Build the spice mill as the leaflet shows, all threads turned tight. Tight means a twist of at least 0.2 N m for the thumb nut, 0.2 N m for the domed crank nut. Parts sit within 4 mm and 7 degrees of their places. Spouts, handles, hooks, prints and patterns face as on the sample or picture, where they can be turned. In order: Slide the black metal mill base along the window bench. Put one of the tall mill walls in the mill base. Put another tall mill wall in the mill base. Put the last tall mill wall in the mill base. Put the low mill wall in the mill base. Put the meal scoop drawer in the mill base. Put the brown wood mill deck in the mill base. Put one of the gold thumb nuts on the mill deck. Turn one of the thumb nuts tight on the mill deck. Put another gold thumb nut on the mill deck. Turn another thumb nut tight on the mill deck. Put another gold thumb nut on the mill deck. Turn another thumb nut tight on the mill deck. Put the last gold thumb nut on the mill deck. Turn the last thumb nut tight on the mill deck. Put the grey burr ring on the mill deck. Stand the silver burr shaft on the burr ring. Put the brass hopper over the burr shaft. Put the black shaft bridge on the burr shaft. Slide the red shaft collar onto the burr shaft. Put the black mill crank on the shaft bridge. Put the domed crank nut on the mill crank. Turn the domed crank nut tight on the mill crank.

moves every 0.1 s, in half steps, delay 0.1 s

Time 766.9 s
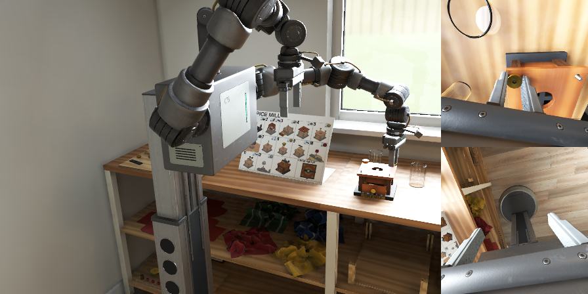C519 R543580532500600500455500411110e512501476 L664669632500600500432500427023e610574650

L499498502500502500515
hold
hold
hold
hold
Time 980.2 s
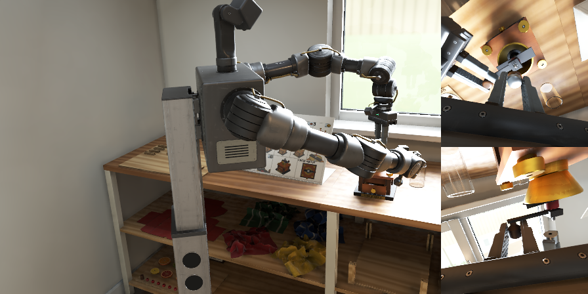C519 R662651621519515597402498519020e595615523 L647642627500600500464500593025e590561647

L490520497500482500500
L494522498500488500500
L497520497
L499514498500498500500
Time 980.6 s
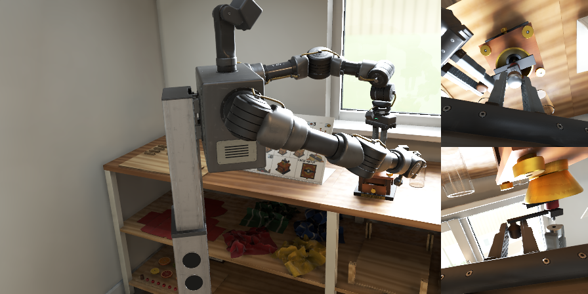C519 R662651621519515597402498519020e595615523 L646647626500600500454500589025e590564648

hold
hold
hold
hold
L498502501
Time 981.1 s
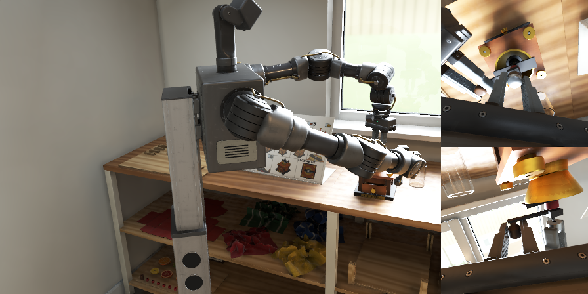C519 R662651621519515597402498519020e595615523 L646648626500600500454500589025e590565648

L498504499
L498506499
L500508500
L500508500
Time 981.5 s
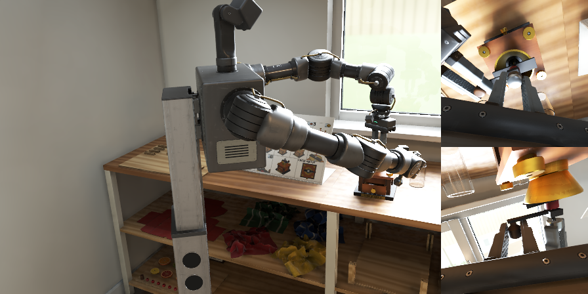C519 R662651621519515597402498519020e595615523 L645649626500600500454500589025e591565648

L500510500
L498508499
L498506499
L500500500
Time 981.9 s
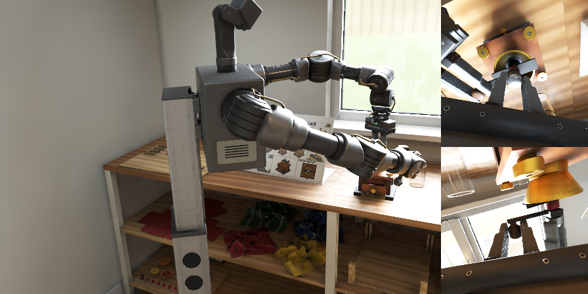C519 R661651621519515597402498519020e595615523 L645650626500600500454500589025e591566648

hold
hold
hold
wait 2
L500500500500544500500
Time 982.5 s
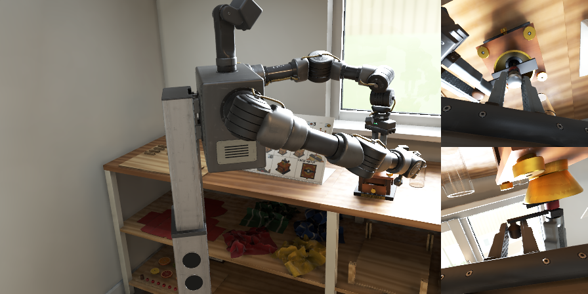C519 R661651621519515597402498519020e595615523 L646650626500600500454500589025e591566648

L500500500500590500500
L500500500500618500500
L498500499500620500500
L498500499500622500500e496472499
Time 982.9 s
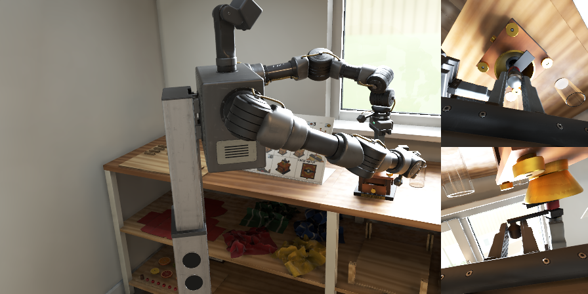C519 R661651621519515597402498519020e595615523 L646650626500600500530500595025e590563648

L498500499500620500500
L498500499500620500500e496480499
L500500500500620500500e498492499
L499500502500620500500e499498504
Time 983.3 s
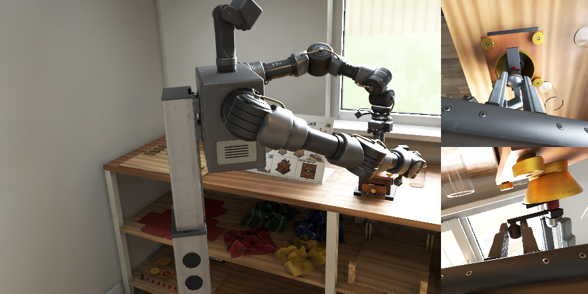C519 R661651621519515597402498519020e595615523 L645650626500600500585500552025e590559647

L499500502500620500500e501506502
L499500502500622500500
L499500502500622500500e500500500
L500500500500622500500e500502500
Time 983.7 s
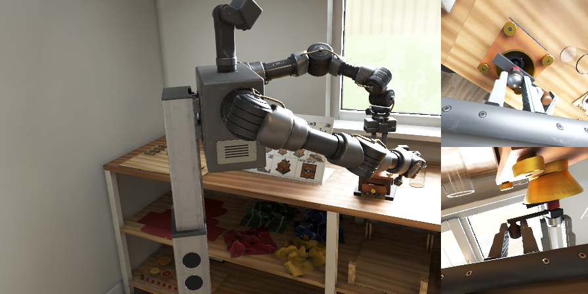C519 R661651622519515597402498519020e594615523 L645650626500600500597500474025e590559647

L500500500500622500500e500502500
L500500500501620498500e500498500
L500500500501622498500e499498502
L500500500501622498500e499498502
